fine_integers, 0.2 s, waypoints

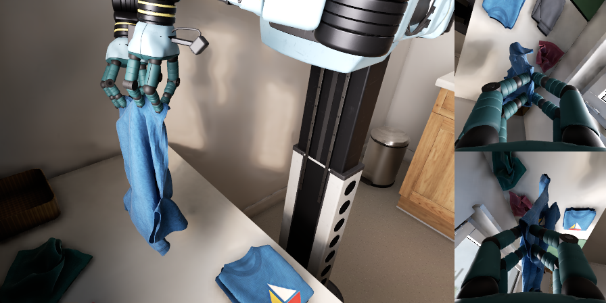R 489 -142 425, 35 37 -86, -93 20 -29, 0, tips 19 -10 129, 19 6 127, -19 6 128, -19 -7 129. L 496 10 489, 19 6 -98, 84 51 19, 0, tips 19 9 128, 19 -7 128, -19 -9 129, -19 7 128. Base. Camera 728 520 759, -51 -65 -56, -79 61 3
48906,-14163,42487,-17069,19736,724,0,1868,-1021,12935,1857,562,12734,-1857,633,12841,-1857,-707,12866,49558,1045,48943,14740,26046,2179,0,1945,911,12845,1857,-690,12812,-1857,-897,12861,-1857,705,12829,0,0,0

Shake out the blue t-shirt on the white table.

48723,-15596,44070,-18211,20116,-266,0,1858,863,11945,1857,-1827,11237,-1857,-1960,11133,-1857,1925,11143,49274,640,48683,16685,24678,2324,0,1863,-758,11960,1857,1821,11235,-1857,1762,11174,-1857,-1863,11148,-5,-7,3
